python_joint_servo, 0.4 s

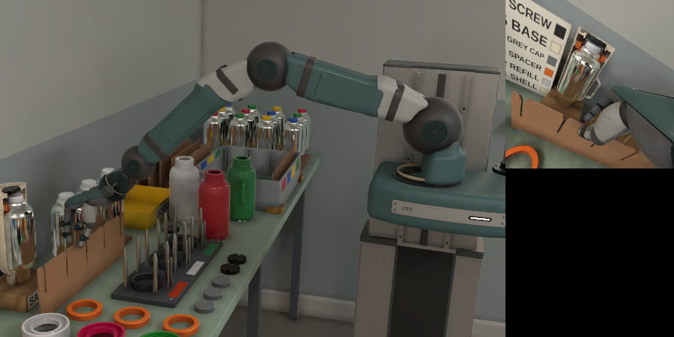R joints 83 67 68 1 19, 177 -740 115, 21 -12 -97, -14 -99 9, 5, tips 15 33 124, 15 61 125, 6 43 74. Torso joints 718. Base. Camera 1377 33 689, -92 -28 -27, -30 95 4
arm.servo_j([1.447, 1.169, 1.183, 0.019, 0.332])
arm.gripper.move(0.005)
arm.move_thumb(0.015, 0.033, 0.124)
arm.move_index(0.015, 0.061, 0.125)
arm.move_middle(0.006, 0.043, 0.074)
torso.move(0.718)
base.move(0.000, 0.000, 0.000)

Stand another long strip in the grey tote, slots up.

arm.servo_j([1.448, 1.195, 1.170, 0.002, 0.332])
arm.gripper.move(0.006)
arm.move_thumb(0.016, 0.032, 0.124)
arm.move_index(0.015, 0.063, 0.125)
